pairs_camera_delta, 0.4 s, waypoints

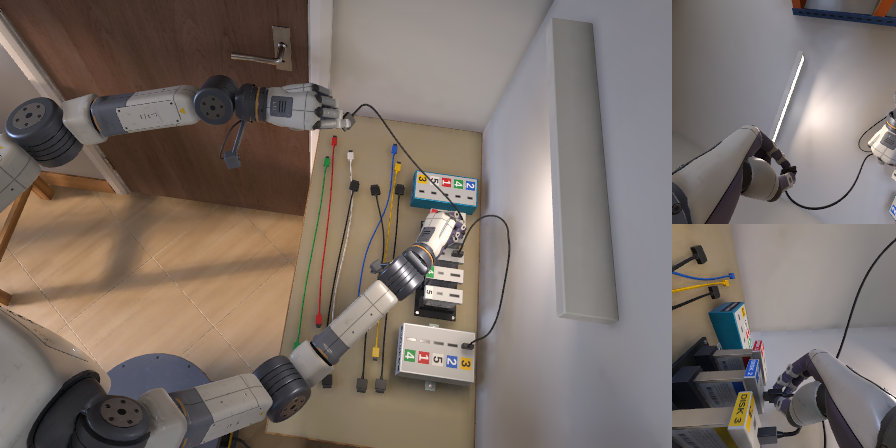R 277 18 1164, 79 7 61, 4 -100 6, 1, tips 14 39 123, 24 55 126, 5 55 125, -10 43 56, -22 42 51. L 11 -183 924, 79 -1 61, -60 -18 78, 0, tips 15 -38 124, 16 -57 125, 6 -46 62, -10 -43 56, -22 -42 51. Base. Camera 2000, 4 -40 -91

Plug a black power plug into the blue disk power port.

R: position x=+1 y=+3 z=+6 grip=-1 thumb thumb_x=+4 thumb_y=+24 thumb_z=-11 index index_x=-3 index_y=-14 index_z=-6 middle middle_x=+0 middle_y=-12 middle_z=-6 ring ring_x=+0 ring_y=-1 ring_z=+0 little little_x=+0 little_y=+0 little_z=+0 | L: position x=+0 y=+0 z=+0 thumb thumb_x=+1 thumb_y=-10 thumb_z=-3 index index_x=+1 index_y=+9 index_z=-3 middle middle_x=+0 middle_y=+0 middle_z=+0 ring ring_x=+0 ring_y=+0 ring_z=+0 little little_x=+0 little_y=+0 little_z=+0 | base forward=+0 left=+0 turn_left=+0.0
